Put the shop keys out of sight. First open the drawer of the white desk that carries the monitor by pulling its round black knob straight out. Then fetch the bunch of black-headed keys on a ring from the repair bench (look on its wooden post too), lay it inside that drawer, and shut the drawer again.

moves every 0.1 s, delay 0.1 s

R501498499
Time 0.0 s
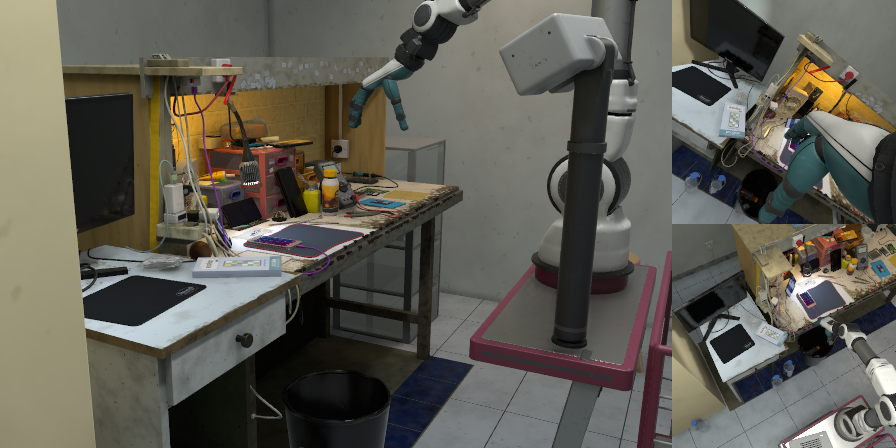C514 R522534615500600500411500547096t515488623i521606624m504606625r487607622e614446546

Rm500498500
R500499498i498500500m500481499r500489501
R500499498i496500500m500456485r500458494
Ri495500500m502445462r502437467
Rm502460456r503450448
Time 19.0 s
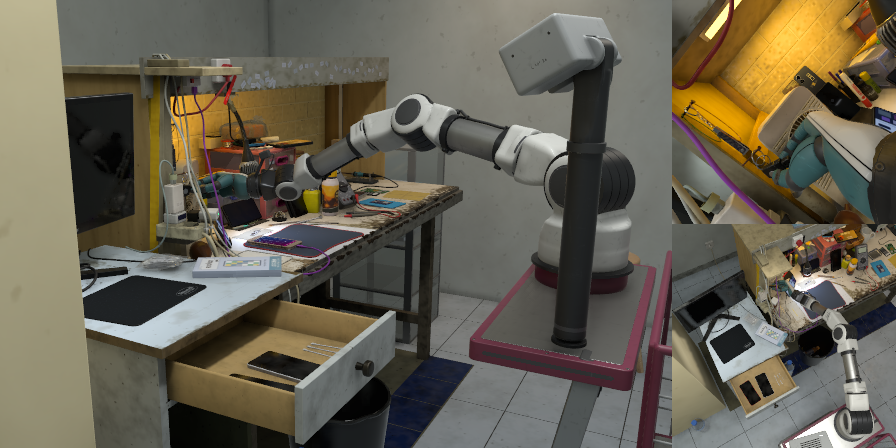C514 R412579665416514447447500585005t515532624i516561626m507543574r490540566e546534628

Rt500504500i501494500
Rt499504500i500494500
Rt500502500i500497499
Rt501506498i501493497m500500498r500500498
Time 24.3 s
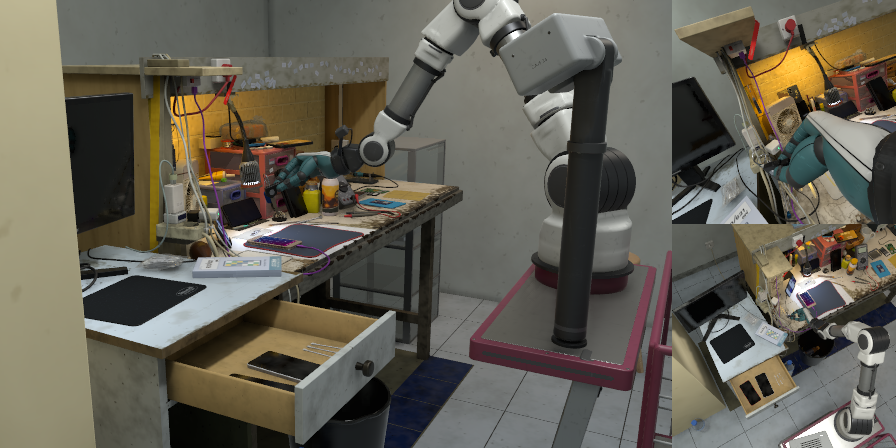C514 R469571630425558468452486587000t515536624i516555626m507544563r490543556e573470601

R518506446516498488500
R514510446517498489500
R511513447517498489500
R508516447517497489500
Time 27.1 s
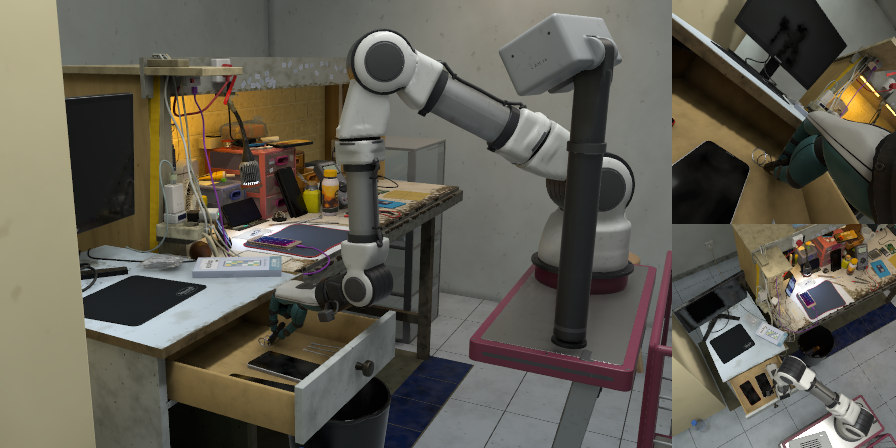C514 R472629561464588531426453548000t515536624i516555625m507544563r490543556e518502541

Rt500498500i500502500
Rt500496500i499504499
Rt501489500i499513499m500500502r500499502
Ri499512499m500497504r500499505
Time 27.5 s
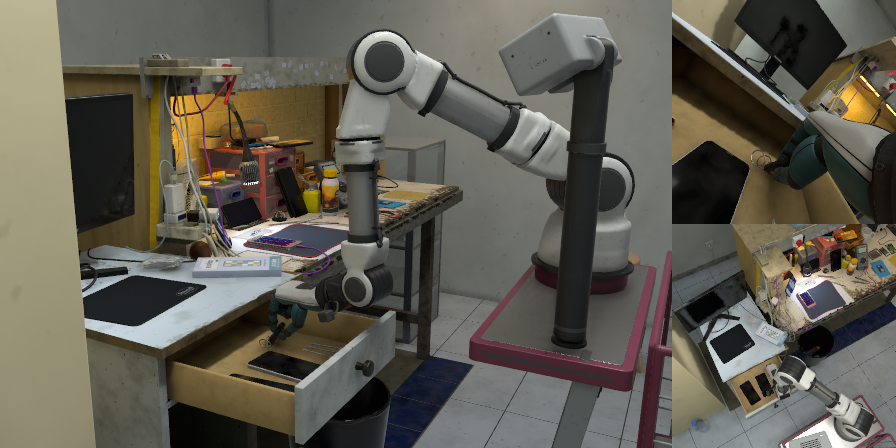C514 R472629561464588531426453548002t515533624i516557626m507544563r490543556e518502541

Rt500495500i499507500m500499507r500499505
Ri500501500m499500506r500499506
R504497498m499501506r500499505
R510494494m500501504r500499504
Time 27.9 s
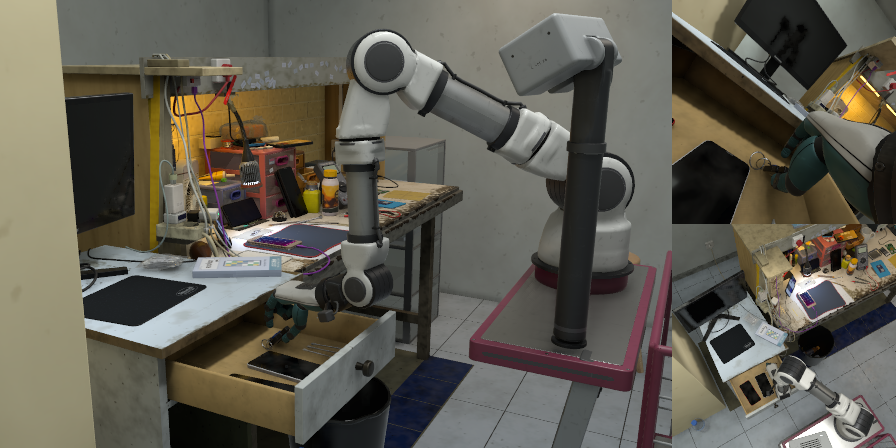C514 R472629561464588531426453548016t515525624i515568625m507543570r490541561e518502541

R514484492m500500502
R515472492m500500502
R514462493r500500501
R512458494
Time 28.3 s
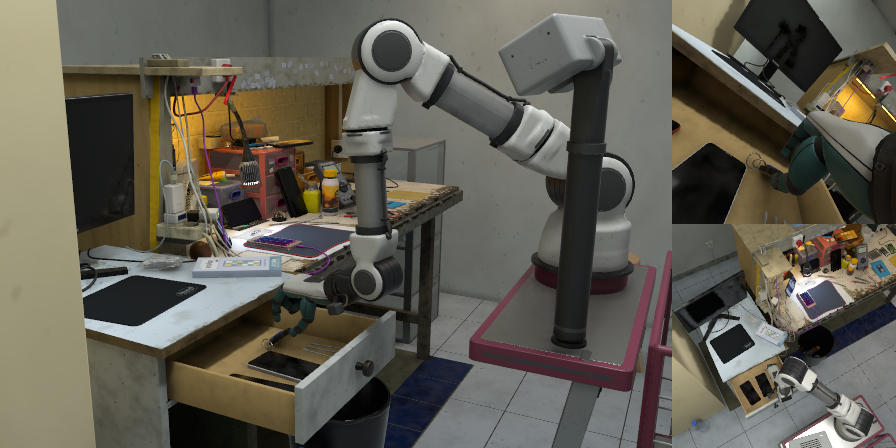C514 R477623558464588531426453548015t515525624i515568625m506543573r490540565e522496539

R509460495e528464503
R507470497
R504482498
hold
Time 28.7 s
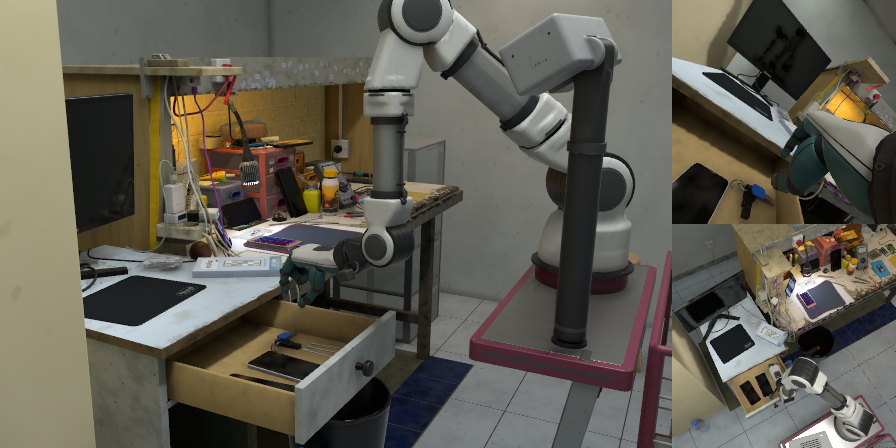C514 R480608557464588531426453548015t515526624i515568625m506543574r490540566e532482539

hold
hold
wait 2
R501499501
hold
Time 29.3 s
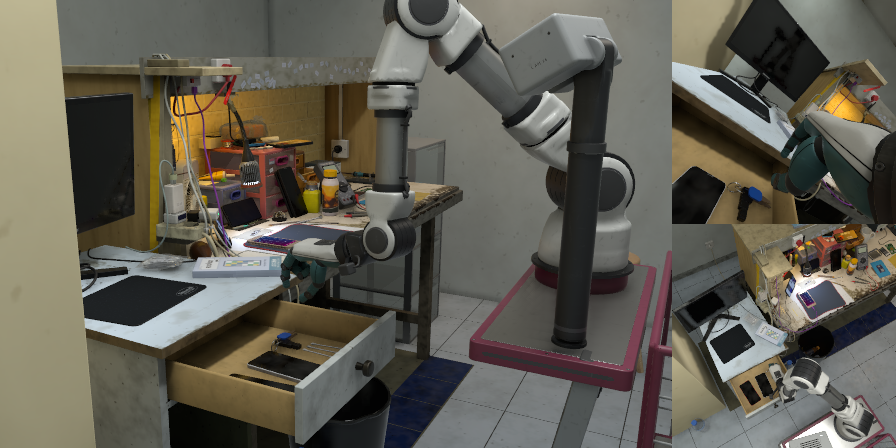C514 R481606556464588531426453548015t515526624i515568625m506543574r490540566e534480539

hold
R501498500
hold
R502498499
R505498494499503501500
R509497488499507503500
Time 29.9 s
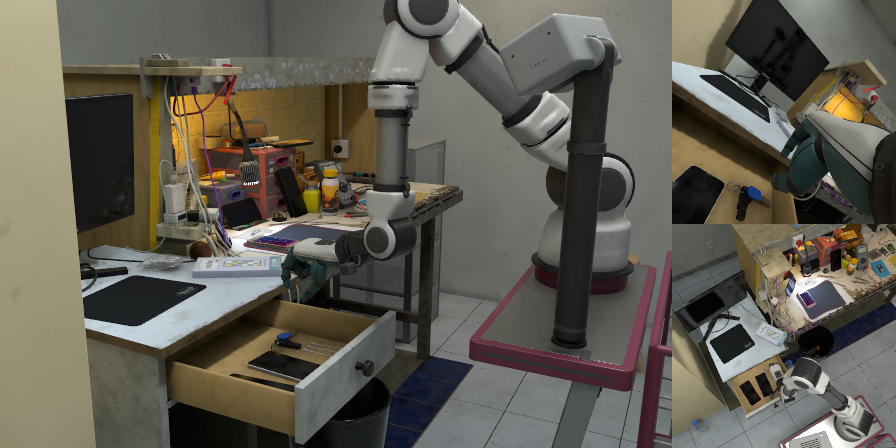C514 R481606557465588531426453548015t515526624i515568625m506543574r490540566e534480539

R514497479498511505500
R519496473497514506500
R521496469497516507500
R522496468497517507500
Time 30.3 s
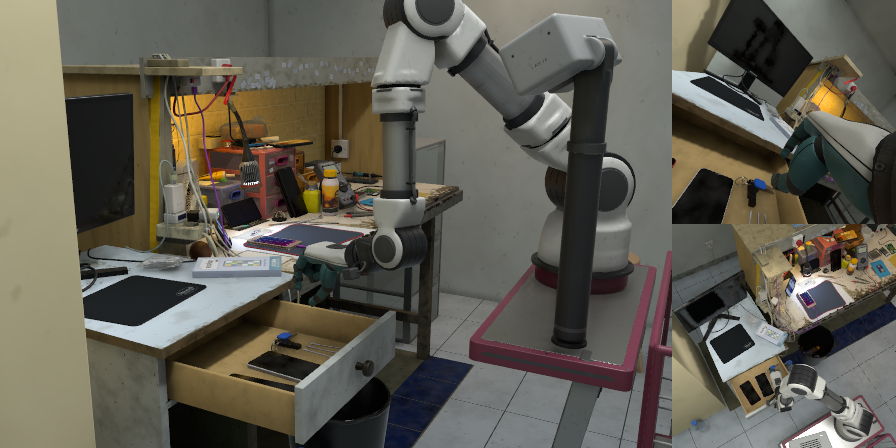C514 R487605548463587534439450561015t515526624i515568625m506543574r490540566e534481532

R523496467497517507500
R522495468497517507500
R522496468497518507500
R522496467497518507500
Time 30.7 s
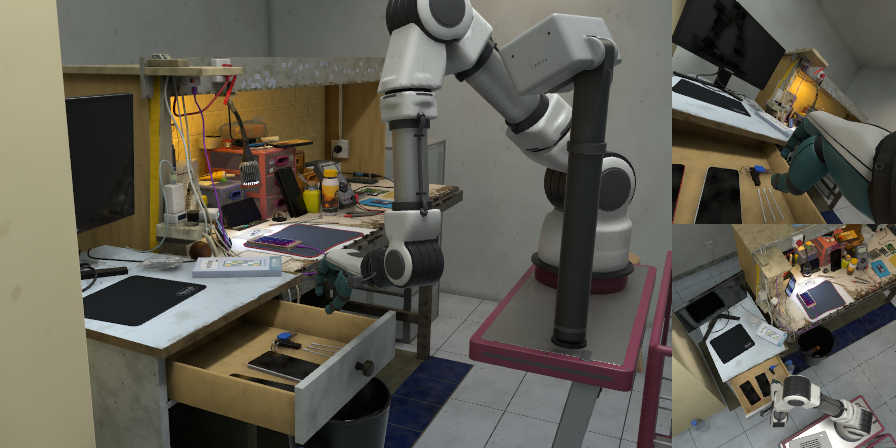C514 R496603535463584539461448576015t515526624i515568625m506543574r490540566e535483521

R523497467496518507500
R522499469497517507500
R522504470497517508500
R522511471497517508500
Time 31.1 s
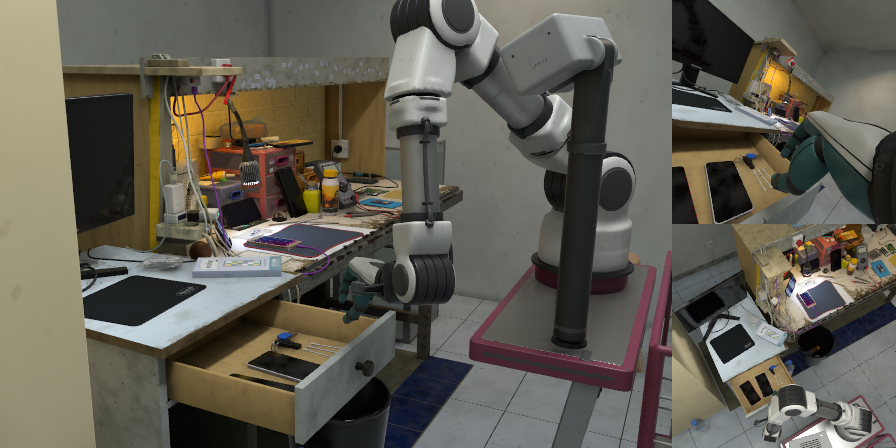C514 R505603522465583544487449585015t515526624i515568625m506543574r490540566e536486511

R521520475498517508500
R521528477499518509500e486537476
R520538481499517509500
R518544485500516509500
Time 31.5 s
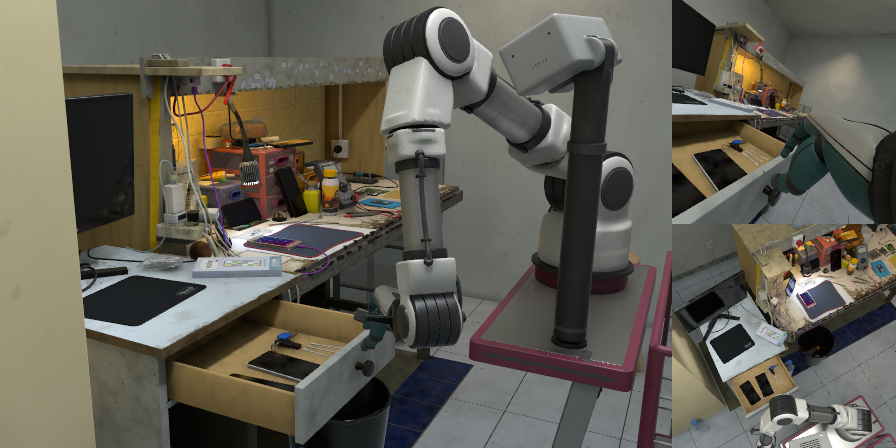C514 R514612512466579551514451586015t515526624i515568625m506543574r490540566e532497500

R513543489500514508500
R505535494500511507500
R494520502499506504500
R485506508
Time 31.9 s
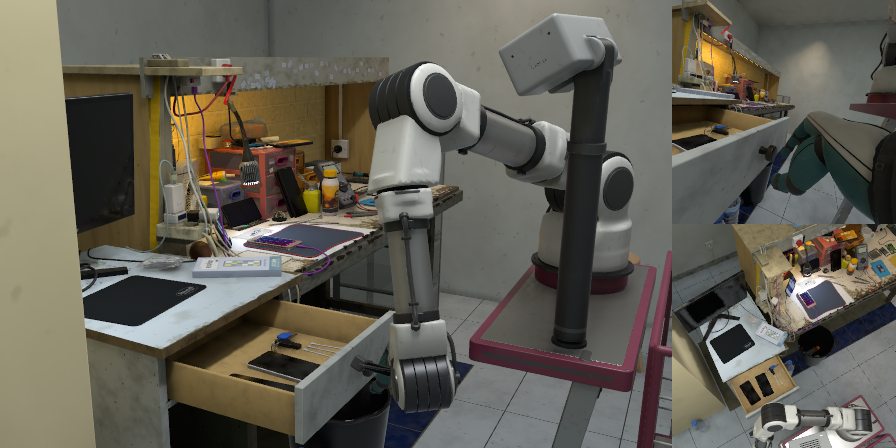C514 R517629509467575557535453581015t515526624i515568625m506543574r490540566e527516492

R476499513
R470498516500500500500
R463498520
R460498522
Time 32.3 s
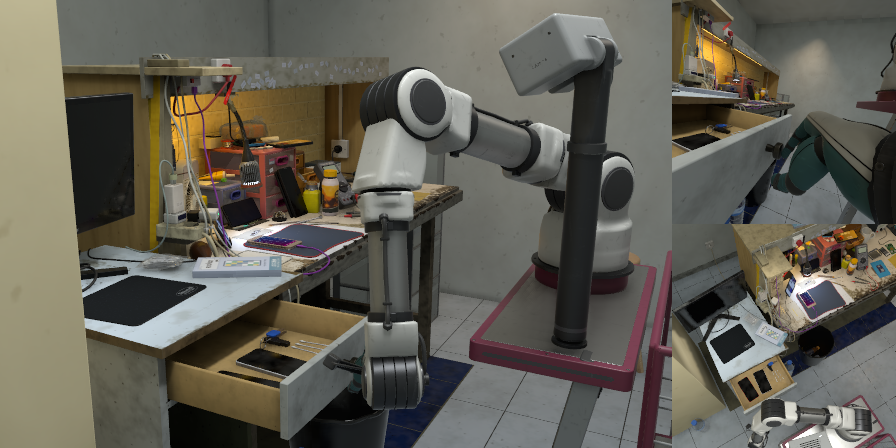C514 R507630514468576557536454581015t515526624i515568625m506543574r490540566e524517495

R458498523
R459498522
R458498523
R458498523
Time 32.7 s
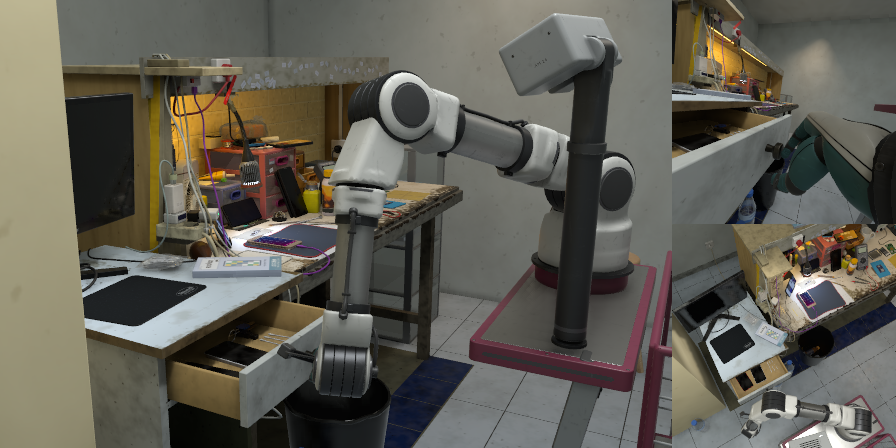C514 R490630523468576557536454581015t515526624i515568625m506543574r490540566e520518503

R458498523
R458498522i501499501
R460498522
R462498521
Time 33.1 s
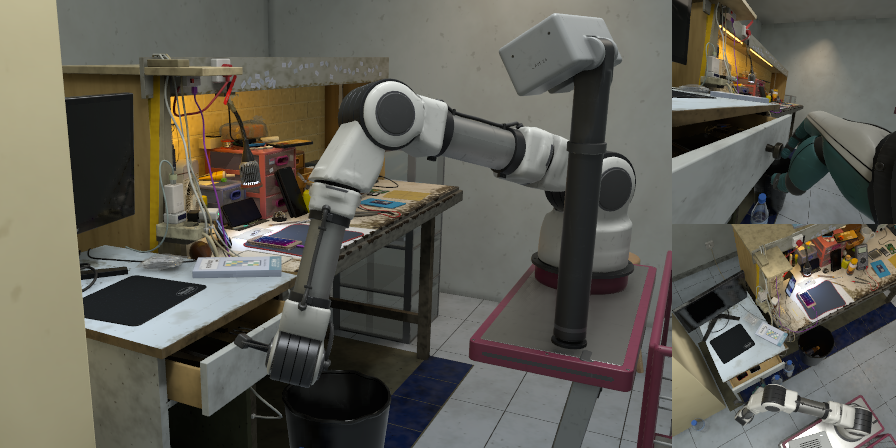C514 R474629532469576557536454581015t515526624i515568626m506543574r490540566e516521509

R470499517
R477499512
R483498509i501500500
R488498507
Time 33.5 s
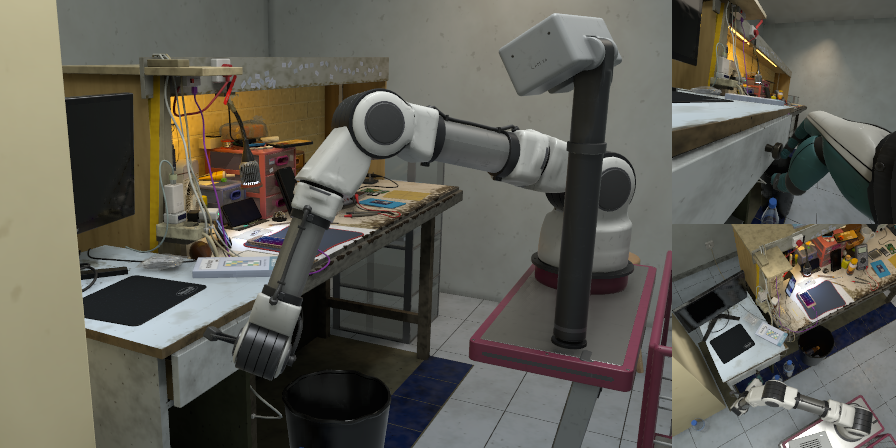C514 R462630538468576557536454581015t515526624i515567626m506543574r490540566e514525514

R493498505i501500499
R497498502
hold
hold
R506495496t500493500i501508500
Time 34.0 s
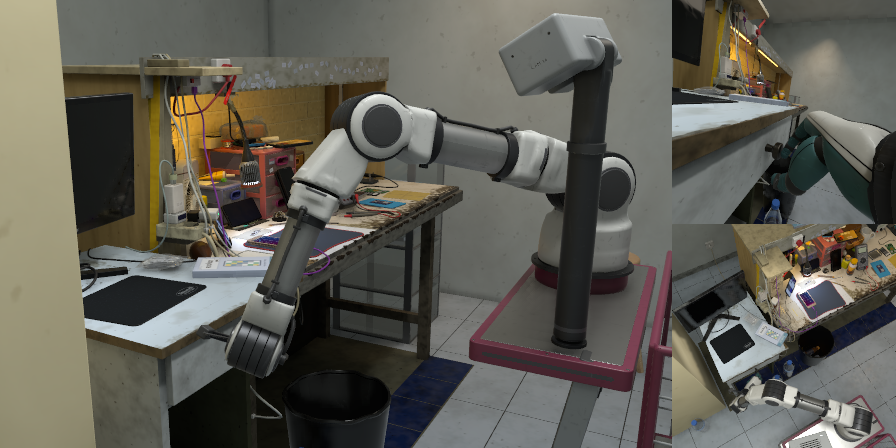C514 R460630539468576557536454581015t515526624i515568625m506543575r490540566e513526515

R513491491t500482500i501522500
R521483484t500481500i500522500
R525475480i499512500
R526467478i499502500
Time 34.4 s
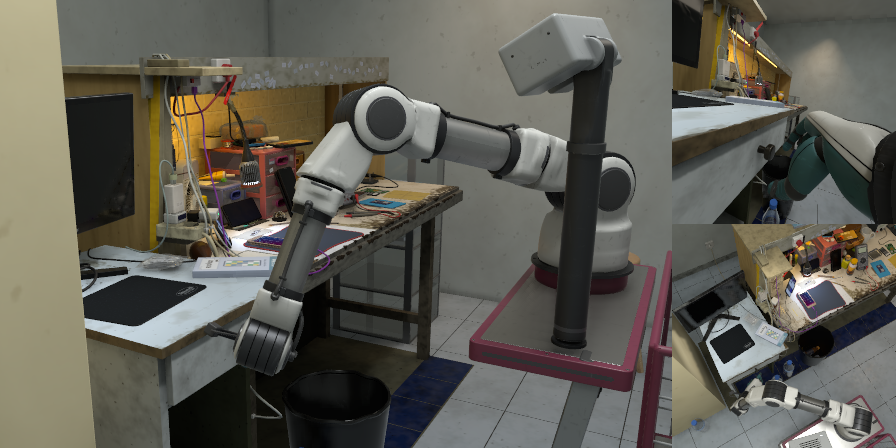C514 R464626536468576557536454581039t515511625i516586625m506543575r490540566e515522513

R525464479
R524463479
R521467482
R517474486
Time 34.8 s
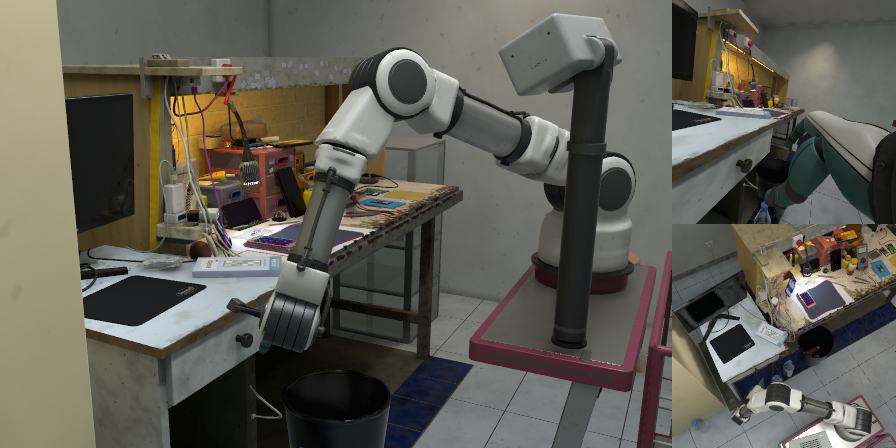C514 R473615528467576557535454582046t515505624i515589625m506543575r490540566e521509510

R512483491
R506490495
R502495498
hold
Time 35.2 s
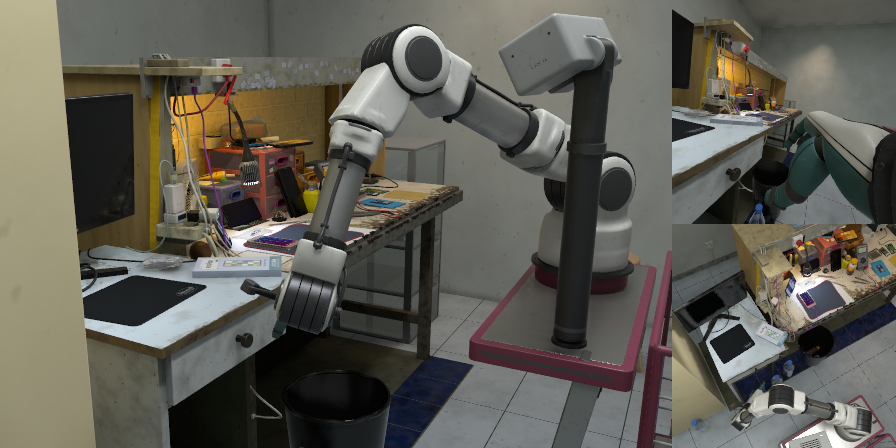C514 R479605523467576557535454582046t515505624i515588625m506543575r490540566e525502509

R501499500
hold
hold
hold
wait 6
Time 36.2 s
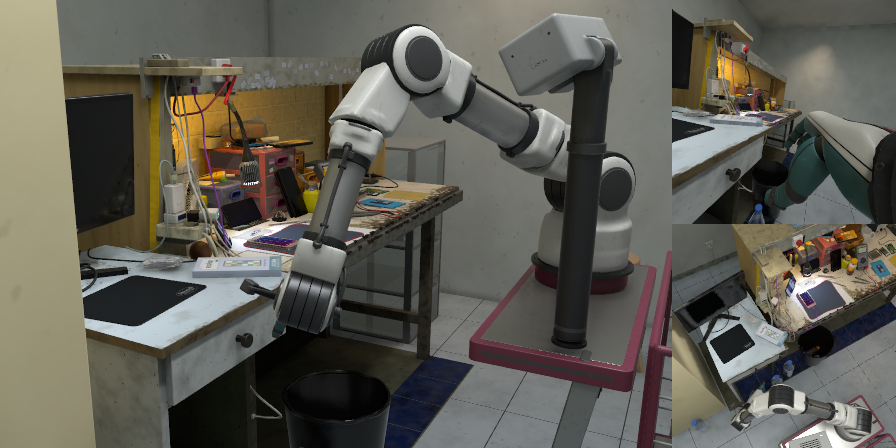C514 R479605522468576557535454581046t515505624i515588625m506543575r490540566e525502509

hold
hold
hold
hold
